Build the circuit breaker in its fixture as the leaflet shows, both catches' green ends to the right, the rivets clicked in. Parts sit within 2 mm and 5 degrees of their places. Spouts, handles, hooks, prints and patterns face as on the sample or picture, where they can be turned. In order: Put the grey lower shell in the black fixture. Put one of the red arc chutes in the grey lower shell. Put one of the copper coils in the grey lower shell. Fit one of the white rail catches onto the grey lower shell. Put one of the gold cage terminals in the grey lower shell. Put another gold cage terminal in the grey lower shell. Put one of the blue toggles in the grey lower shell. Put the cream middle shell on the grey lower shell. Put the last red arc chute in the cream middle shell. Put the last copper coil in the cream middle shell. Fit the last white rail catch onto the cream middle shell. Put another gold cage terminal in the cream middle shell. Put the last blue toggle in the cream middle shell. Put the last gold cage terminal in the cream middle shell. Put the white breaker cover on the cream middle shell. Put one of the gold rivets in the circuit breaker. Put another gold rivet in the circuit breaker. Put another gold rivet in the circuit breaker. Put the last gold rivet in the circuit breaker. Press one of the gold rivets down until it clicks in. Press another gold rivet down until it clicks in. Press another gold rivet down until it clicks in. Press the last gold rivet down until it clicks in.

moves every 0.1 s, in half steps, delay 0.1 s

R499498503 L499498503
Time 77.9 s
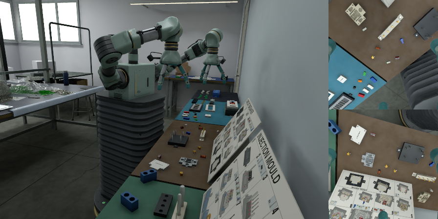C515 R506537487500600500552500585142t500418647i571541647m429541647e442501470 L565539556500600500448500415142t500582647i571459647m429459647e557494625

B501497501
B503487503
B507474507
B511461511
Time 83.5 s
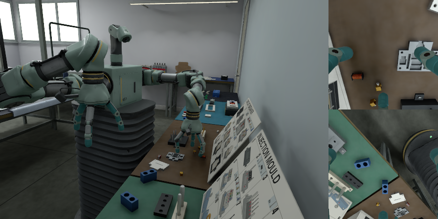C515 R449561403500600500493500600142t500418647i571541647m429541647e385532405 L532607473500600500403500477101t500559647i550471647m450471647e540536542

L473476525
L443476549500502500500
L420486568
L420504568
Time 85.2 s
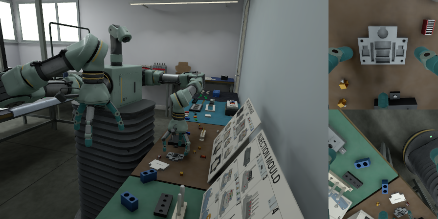C515 R449561403500600500493500600142t500418647i571541647m429541647e385532405 L518613485500600500402500478101t500559647i550471647m450471647e544539549

L498522504
hold
hold
hold
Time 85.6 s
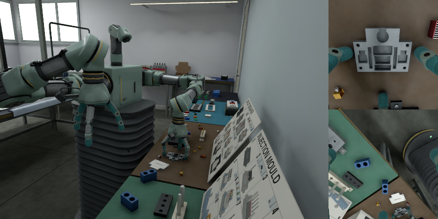C515 R449561403500600500493500600142t500418647i571541647m429541647e385531405 L518618485500600500402500478101t500559647i550471647m450471647e544542548

Lt500491500i493504500m507504500
L499500503500500500500t500497500i498501500m502501500
Lt500496500i496502500m504503500
Lt500499500i497502500m504502500
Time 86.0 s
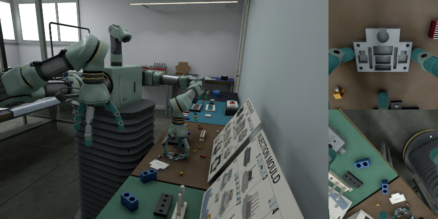C515 R449561403500600500493500600142t500418647i571541647m429541647e385532405 L518618485500600500402500478094t500554647i548472647m452472647e544542548

hold
Lt500498500
Lt500497499i496502500m504502500
hold
L498490504t500497500i495503500m504502500
L497472507500498500500t500497500i494503500m504502500
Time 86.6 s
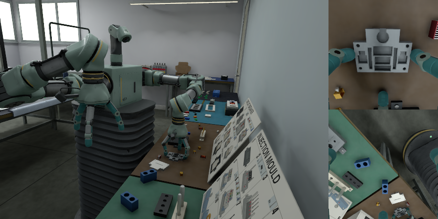C515 R449561403500600500493500600142t500418647i571541647m429541647e385531405 L518618485500600500402500478090t500552646i547473647m454474646e544542548

L498448518500482500500t500496500m504502500
L497422540500456500500i496504500
L497414569500424500500e526466562
L494416597500394500500i497505500m501501500e533482584
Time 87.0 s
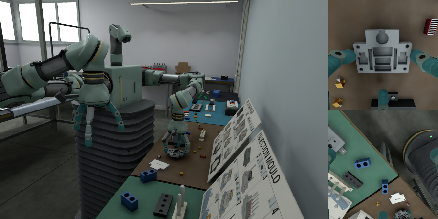C515 R449561403500600500493500600142t500418647i571541647m429541647e385531405 L518612487500600500404500471085t500551647i544473647m458476646e545538550

L493432614500376500500e534494597
L493448621500366500500e531508599
L493464621500364500500
L493478621501364502500
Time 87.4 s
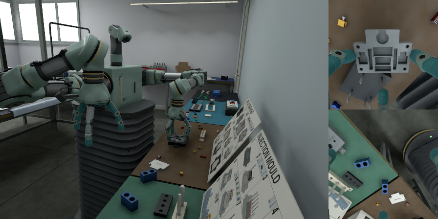C515 R449561403500600500493500600142t500418647i571541647m429541647e385532405 L517600503500600499439500421085t500551647i545473647m459476647e550536565

L492490610501374502500
L494504594501394502500
L494518568502422499500
L497530540502454499500
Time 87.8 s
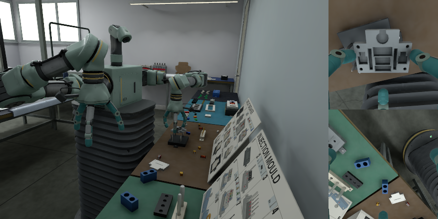C515 R449561403500600500493500600142t500418647i571541647m429541647e385532405 L516598521500600499505499400085t500551647i545473647m459476647e553541580

L498530518
hold
L498508504
hold
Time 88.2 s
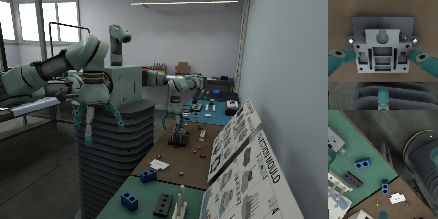C515 R449561403500600500493500600142t500418647i571541647m429541647e385532405 L516603525500600500525500403085t500551647i545473647m459476647e553545584

hold
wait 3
L500498500
hold
L498500501
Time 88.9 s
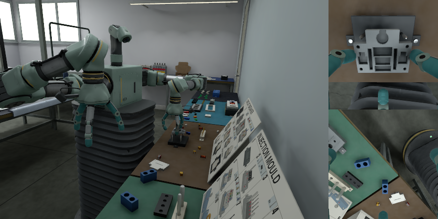C515 R449561403500600500493500600142t500418647i571541647m429541647e385532405 L515603525500600500525500403085t500551647i545473647m459476647e553546584

hold
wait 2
L499502503500502500500
L498506504
L498510504
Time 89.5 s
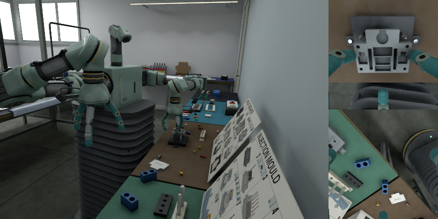C515 R449561403500600500493500600142t500418647i571541647m429541647e385532405 L515603525500600500525500403085t500551647i545473647m459476647e553546584

L498512504
L499510503
hold
L501502502
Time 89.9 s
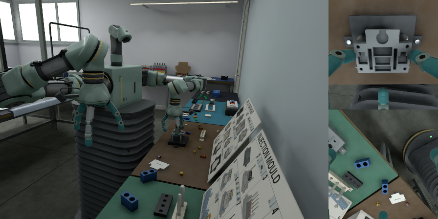C515 R449561403500600500493500600142t500418647i571541647m429541647e385532405 L515605525500600500524500403085t500551647i545473647m459476647e553547584

L500500500
L498504501
L498504504
L498504504
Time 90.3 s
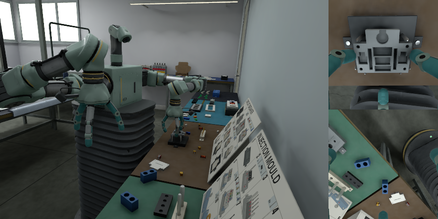C515 R449561403500600500493500600142t500418647i571541647m429541647e385532405 L515606525500600500524500403085t500551647i545473647m459476647e553548584

hold
hold
hold
L499508503
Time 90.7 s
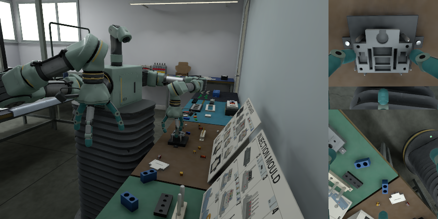C515 R449561403500600500493500600142t500418647i571541647m429541647e385532405 L515607525500600500524500403085t500551647i545473647m459476647e553548584

L499518503
L499528503
L499530503
L498524501
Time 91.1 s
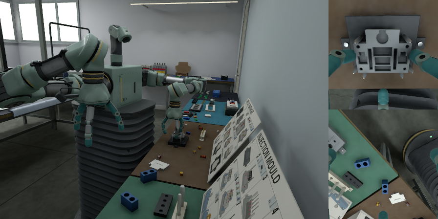C515 R449561403500600500493500600142t500418647i571541647m429541647e385532405 L515609526500600500524500403085t500551647i545473647m459476647e553550584

L498516501
hold
hold
hold
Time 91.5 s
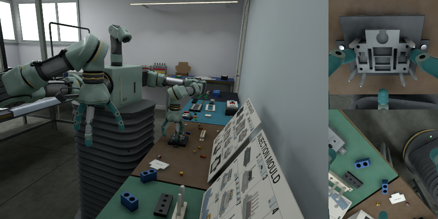C515 R449561403500600500493500600142t500418647i571541647m429541647e385532405 L515613525500600500524500403085t500551647i545473647m459476647e553552584

L499498503
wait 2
Lt500498500i499503500
Lt500499500i500500501
Lt500502500i501499500m499499500
Lt500503500i502499500m497498500
Lt500504500i503498500m496498500
Lt500505500i504498500m492496500
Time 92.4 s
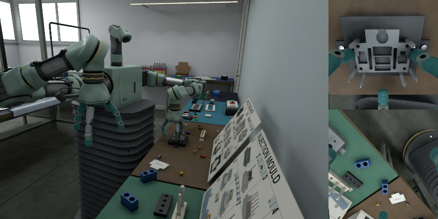C515 R449561403500600500493500600142t500418647i571541647m429541647e385532405 L515613525500600500524500403088t500553647i546472647m458476647e553552584

Lt500503500i503499500
hold
L499492503i500501499
L499482503
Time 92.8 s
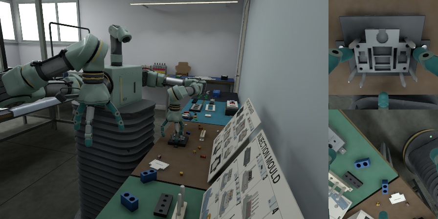C515 R449561403500600500493500600142t500418647i571541647m429541647e385532405 L515613525500600500524500403098t500557647i550471647m451472647e553552584

L499466503
L498448504
L498440504
L498444501
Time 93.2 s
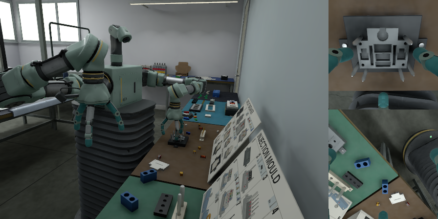C515 R449561403500600500493500600142t500418647i571541647m429541647e385532405 L515609526500600500524500403098t500557647i549471646m451472647e553550584

L498460501
hold
L499490503
hold
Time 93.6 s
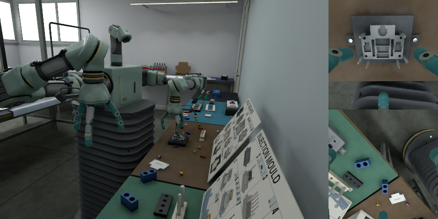C515 R449561403500600500493500600142t500418647i571541647m429541647e385532405 L515602525500600500524500403098t500557647i549471646m451472647e553545584

hold
L495490492t500496500i496503500m504502500
L488482474t500488500i489507500m511506500
L473478439500502500500
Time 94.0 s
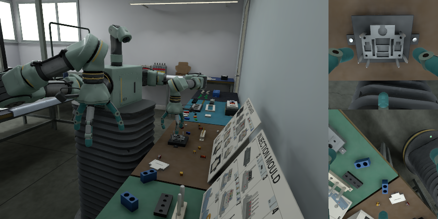C515 R449561403500600500493500600142t500418647i571541647m429541647e385532405 L515601525500600500524500403094t500555647i547473646m452473647e553544584

L460480405t500491500i489506500m511506500
L447488374t500489500i490506500m510506500e473500358
L440496360498502501500t500489500i490506500m510506500e457506349
L436508353t500488500i490506500m511506500e448512350
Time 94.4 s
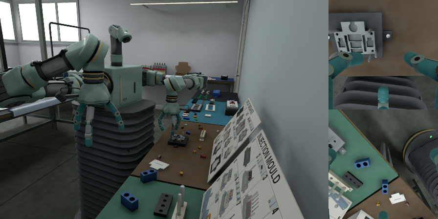C515 R449561403500600500493500600142t500418647i571541647m429541647e385532405 L509599510500600501523501403064t500541647i534480646m465480647e551542569

L437516355497504499500t500488500i490506500m511506500e438514357
L442534362t500497499i497501499m503502499e430528366
L447544377t500493498i492504498m508504497e430534384
L460546409t500499500i499500500m501500500
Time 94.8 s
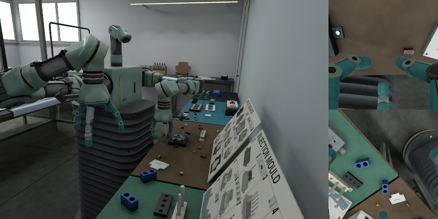C515 R449561403500600500493500600142t500418647i571541647m429541647e385532405 L499602486500600501521501402043t500530646i525485646m475486646e542545545

L474546445t500495499i495503499m505503499
L488530474t500499501i500500501m500500501
Lt500498500i497502500m502502500
Lt500495499i493504498m507504498
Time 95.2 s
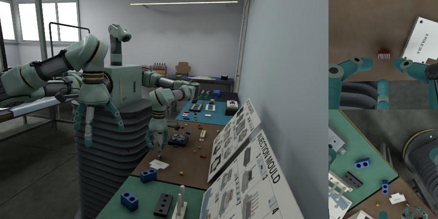C515 R449561403500600500493500600142t500418647i571541647m429541647e385531405 L495609476500600500521500402035t500526646i522487646m478487646e535549534

Lt500499500i499501500m501501500
Lt500501501i502499501m498499501
hold
L499504503
